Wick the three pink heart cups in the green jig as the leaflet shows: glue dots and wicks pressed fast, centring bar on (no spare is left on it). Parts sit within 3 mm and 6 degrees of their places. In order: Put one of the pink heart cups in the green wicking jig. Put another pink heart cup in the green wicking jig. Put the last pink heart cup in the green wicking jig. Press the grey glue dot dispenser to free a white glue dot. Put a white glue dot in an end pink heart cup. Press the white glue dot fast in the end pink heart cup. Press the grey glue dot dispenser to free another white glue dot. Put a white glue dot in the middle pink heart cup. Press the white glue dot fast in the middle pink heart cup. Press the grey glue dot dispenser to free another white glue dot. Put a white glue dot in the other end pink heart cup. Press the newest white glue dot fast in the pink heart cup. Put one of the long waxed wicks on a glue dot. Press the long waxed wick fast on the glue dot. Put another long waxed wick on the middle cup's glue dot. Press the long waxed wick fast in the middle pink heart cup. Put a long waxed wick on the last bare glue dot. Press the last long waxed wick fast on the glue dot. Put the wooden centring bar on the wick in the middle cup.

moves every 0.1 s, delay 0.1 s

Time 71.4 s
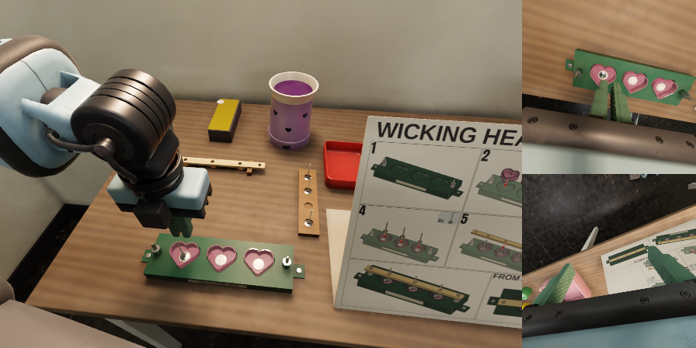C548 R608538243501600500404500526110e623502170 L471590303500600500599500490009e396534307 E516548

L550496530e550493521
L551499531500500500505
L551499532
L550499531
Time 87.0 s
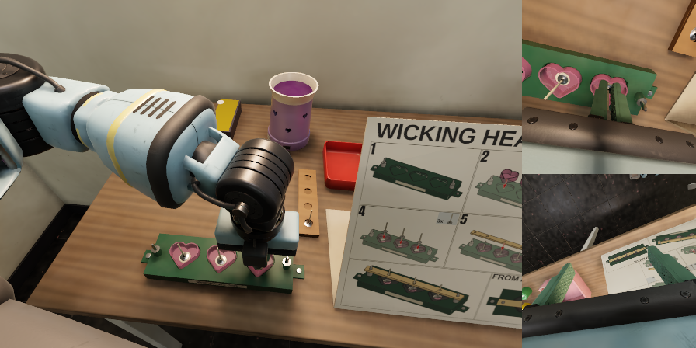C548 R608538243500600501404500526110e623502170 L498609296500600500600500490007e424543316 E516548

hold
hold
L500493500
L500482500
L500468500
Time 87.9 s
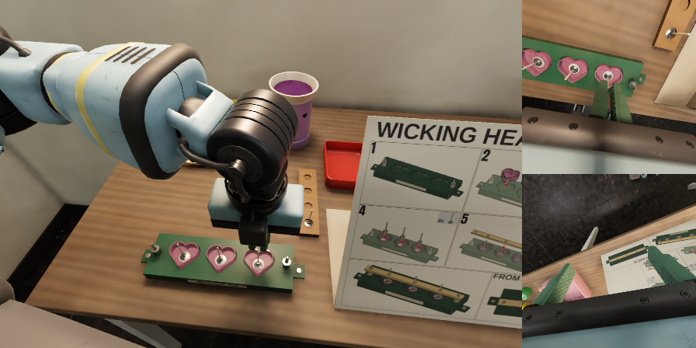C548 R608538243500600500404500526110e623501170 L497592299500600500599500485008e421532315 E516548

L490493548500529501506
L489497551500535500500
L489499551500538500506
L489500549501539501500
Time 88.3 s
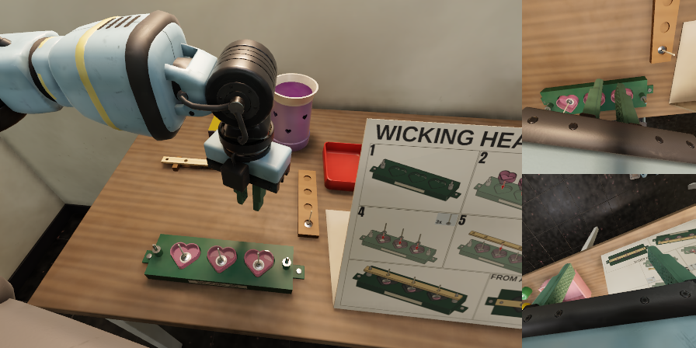C548 R608539243500600500404500526110e623502170 L493590319500600500582499443025e416535314 E516548

L490501548501540501500
L490505547501539500507
L490510547501538500500
L491516545501536500500
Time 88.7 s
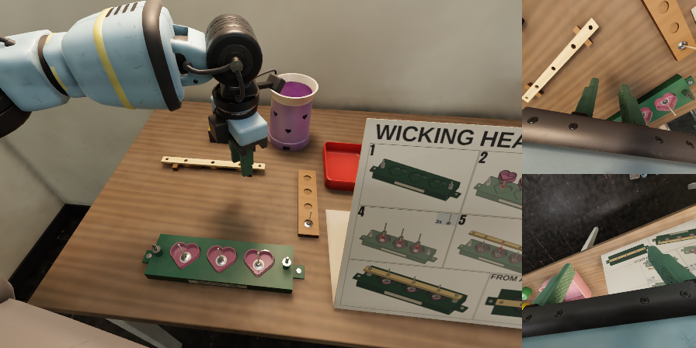C548 R608539243500600501404500526110e623502170 L488592341500600500537500407033e416538315 E516548

L493525538501532500500
L494529528501525500500
L497525515501516500500
L500516505501508500500
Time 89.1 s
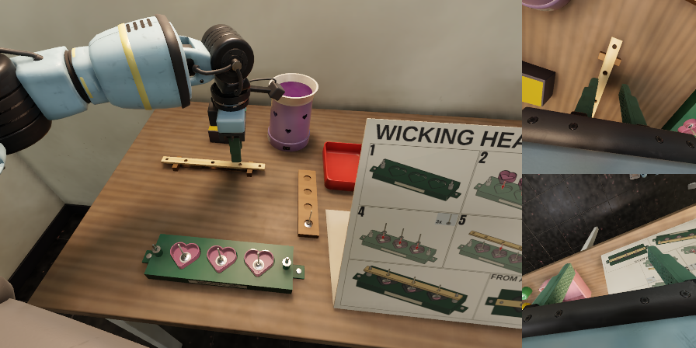C548 R608539243501600500404500526110e623502170 L485602355500600500495500400033e419544315 E516548

L501508501
L500502500500501500500
hold
L500500499
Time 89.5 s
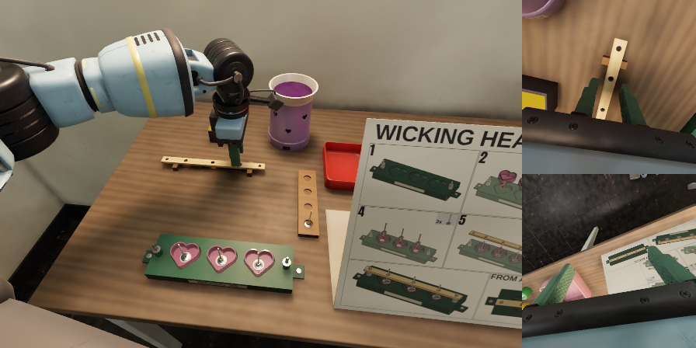C548 R608539243500600500404500526110e623502170 L485605356500600500490500401033e420545315 E516548

L500502499
L499507499
L499512499
L499514499
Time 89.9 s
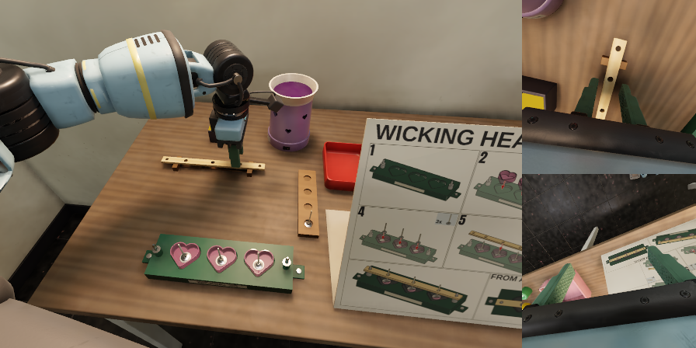C548 R608539243500600500404500526110e623502170 L485607356500600500490500401033e419546315 E516548

L500512500e501502501
L500507500
hold
hold
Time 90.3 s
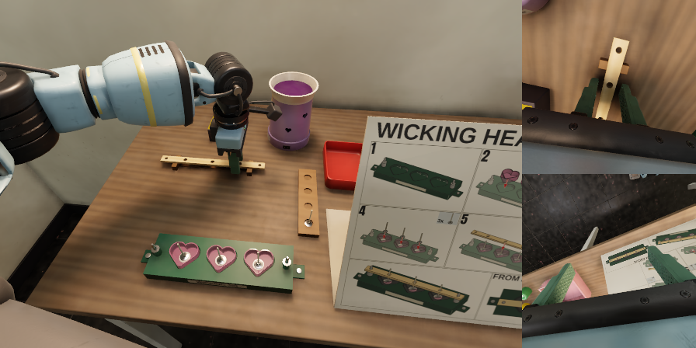C548 R608538243500600501404500526110e623502170 L485611355500600500490500401033e419546315 E516548

L500501500500500500468
hold
hold
hold
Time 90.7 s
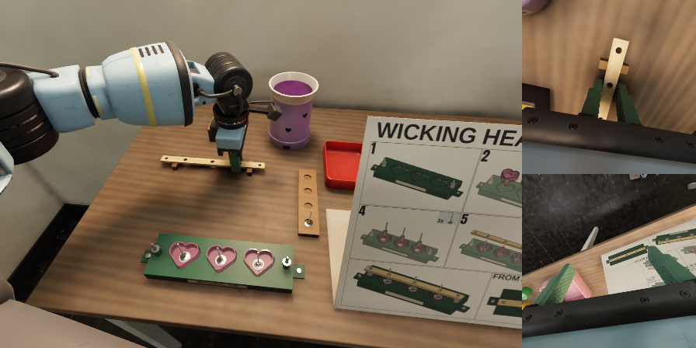C548 R608538243500600500404500526110e623502170 L485611355500600500490500401018e419546315 E516548

hold
hold
L500492500
L500483498
L502471490
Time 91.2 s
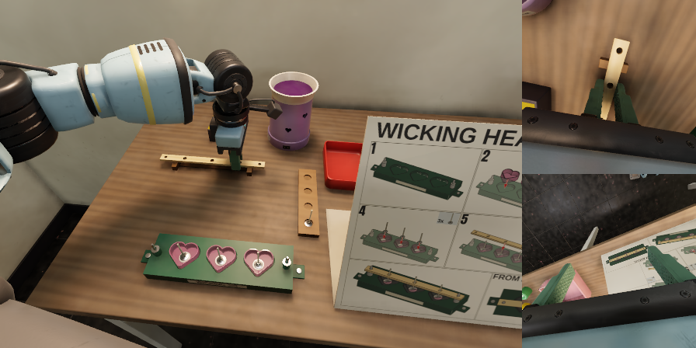C548 R608538243500600500404500526110e623502170 L485607355500600500490500401017e419544315 E516548

L504464480
L508467465
L511477453
L511488447
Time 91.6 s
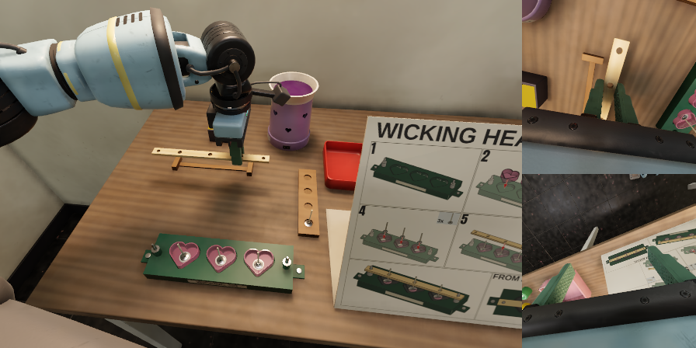C548 R608538243500600500404500526110e623502170 L488594341500600501490501401017e415538314 E516548

L512495444e501495500
L513499443e505496501
L513501444e510498502
L512503448e513498502
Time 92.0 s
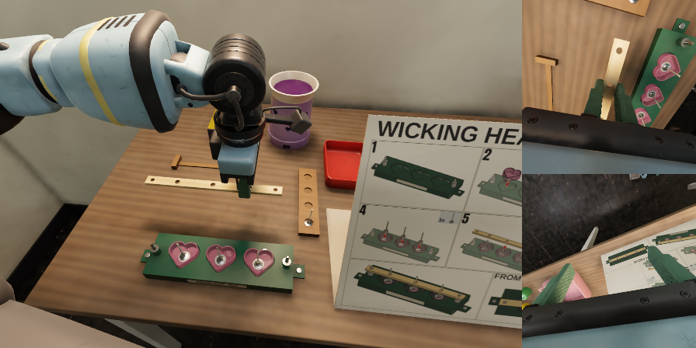C548 R608537242500600500404500526110e623501169 L493591316500600501490501401017e416536314 E516548

L510505455
L507506468499500500500
L504507480
L502505492
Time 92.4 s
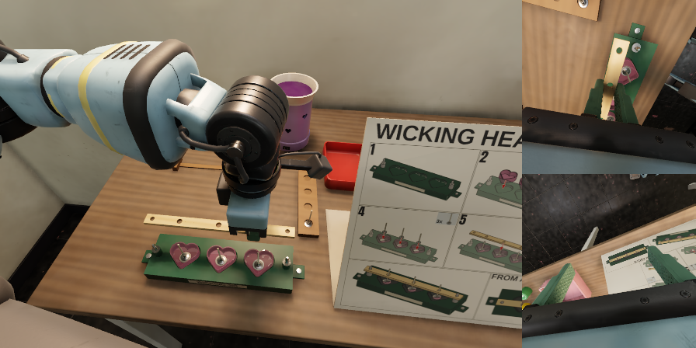C548 R608539243500600500404500526110e623502170 L497595302500600500490500400017e421538316 E516548

L501504498
hold
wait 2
L500500499
L499500497
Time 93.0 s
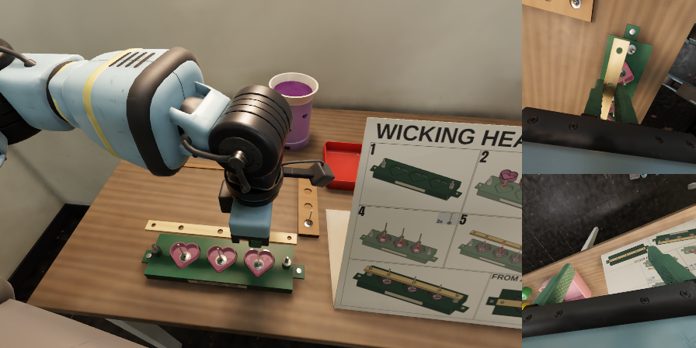C548 R608539243500600500404500526110e623502170 L497596301500600500490500400017e421538316 E516548

L499501495
L499501494
L500501494
L500501495
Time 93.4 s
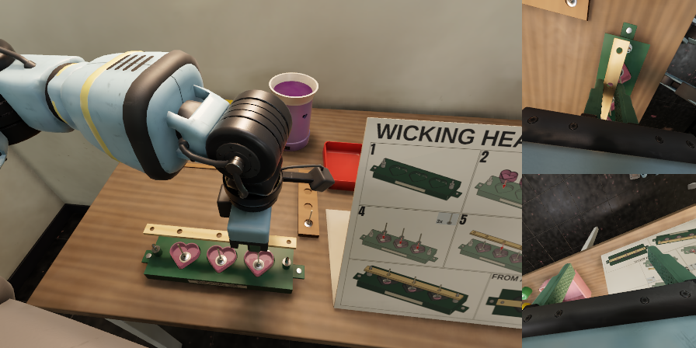C548 R608539243500600500404500526110e623502170 L497596299500600500490500400017e422538316 E516548

L499501495
L499501494
L499501494
L500501495
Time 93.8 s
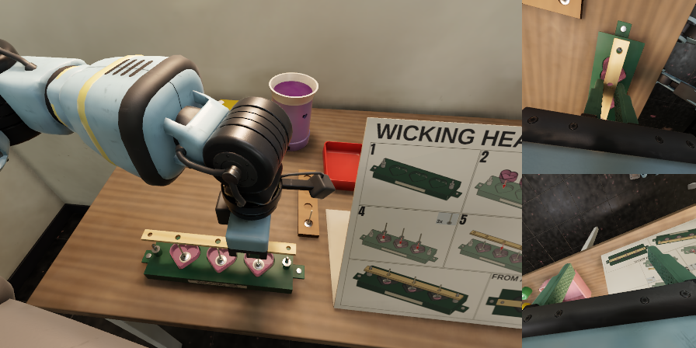C548 R608539243500600500404500526110e623502170 L496597296500600500490500400017e422539316 E516548

L500503498
L500505500
L500506500
L500506500
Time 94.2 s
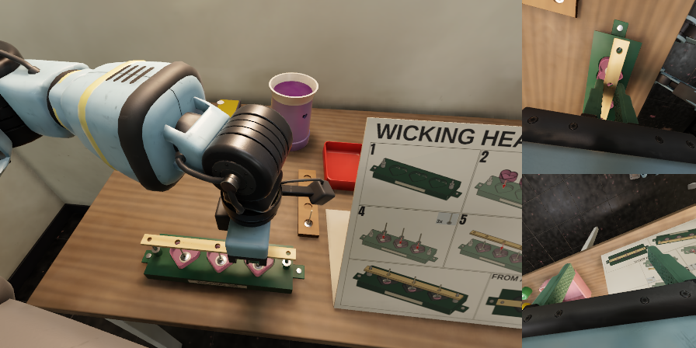C548 R608539243500600500404500526110e623502170 L496598295500600500490500400017e422540316 E516548

L500505500
L500505500
L500506500
L500506500
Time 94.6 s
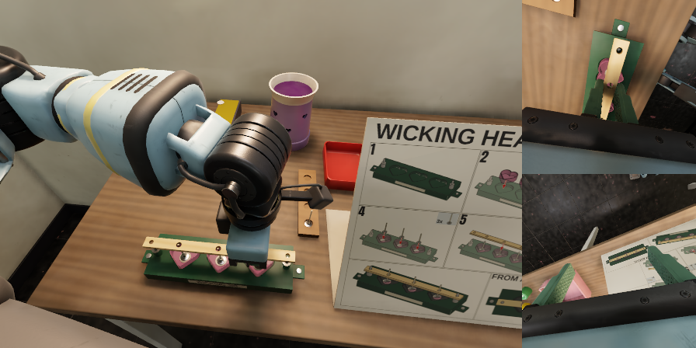C548 R608539243500600500404500526110e623502170 L496601295500600500490500401017e422541316 E516548

L500505500
L500505500
L500506500
L500506500
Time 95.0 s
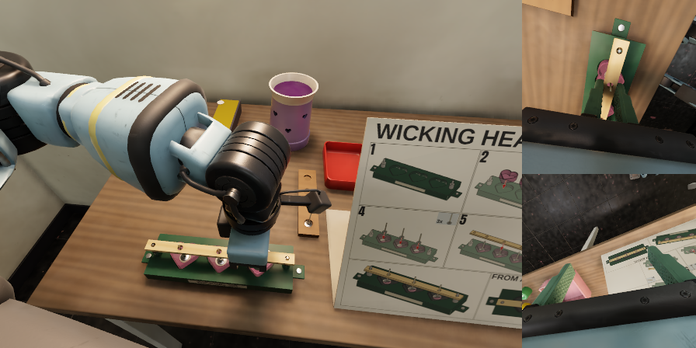C548 R608539243500600500404500526110e623502170 L496603295500600500490500401017e422543316 E516548

L500505500
hold
hold
L500501500500500500515
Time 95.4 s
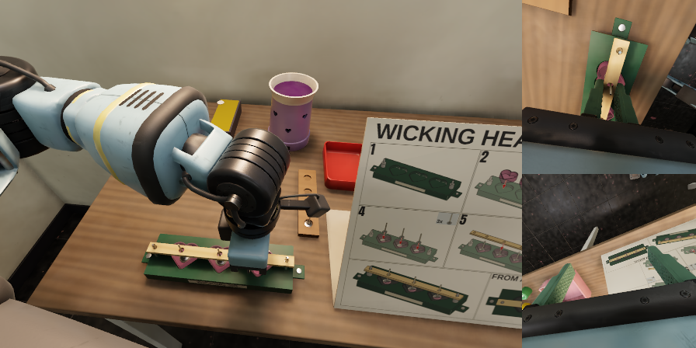C548 R608539243500600500404500526110e623502170 L496605295500600500490500400017e422544316 E516548

hold
hold
hold
L500498500
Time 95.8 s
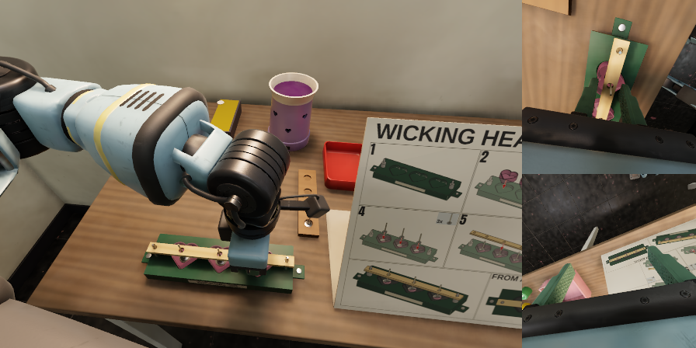C548 R608539243500600500404500526110e623502170 L496605295500600500490500400032e422544316 E516548

L500490500
L500480500e500485500
L500465499
L500451499500500500540
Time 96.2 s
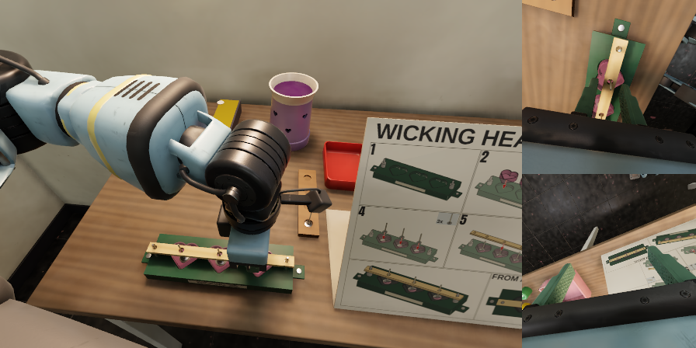C548 R608539243500600500404500526110e623502170 L496601295500600500490500401032e422540316 E516548

L500444497500500500540
L500446495500500500540
L499458491499500500532e501475496
L499472487e504480496
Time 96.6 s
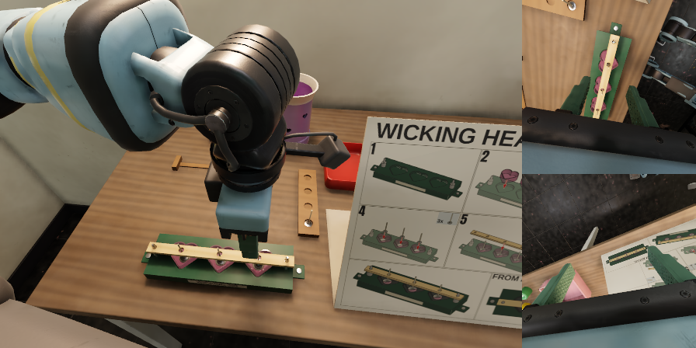C548 R608538243500600500404500526110e623502170 L496575294501600501490501401069e422526314 E516548

L499489486500500501500
L498500487
L499502492
hold
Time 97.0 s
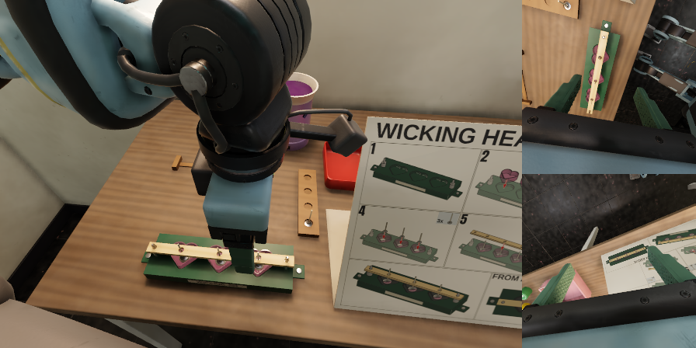C548 R608538243500600500404500526110e623502170 L495571288500600500490500401080e424523314 E516548

hold
hold
hold
hold
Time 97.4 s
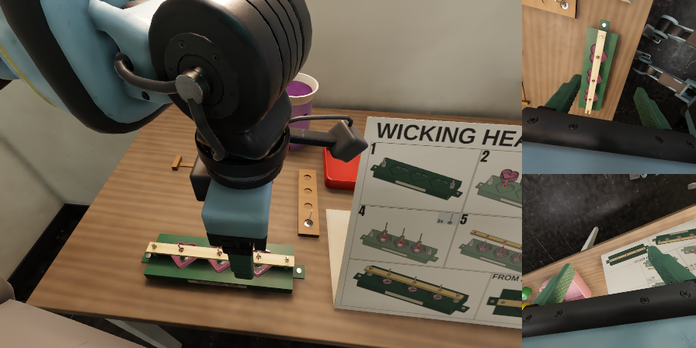C548 R608538243500600500404500526110e623502170 L496571288500600500490500401080e424523314 E516548

hold
hold
hold
hold
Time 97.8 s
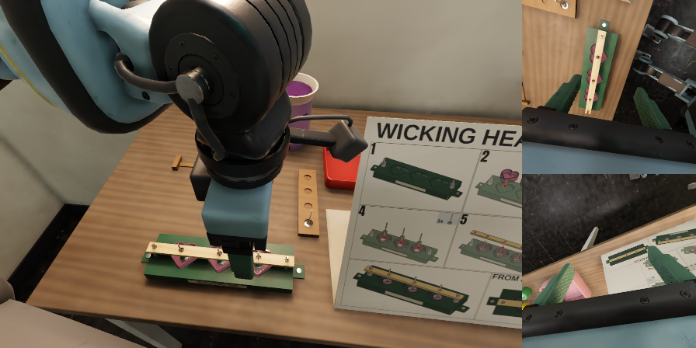C548 R608538243500600500404500526110e623502170 L496571288500600500490500401080e424523314 E516548

done
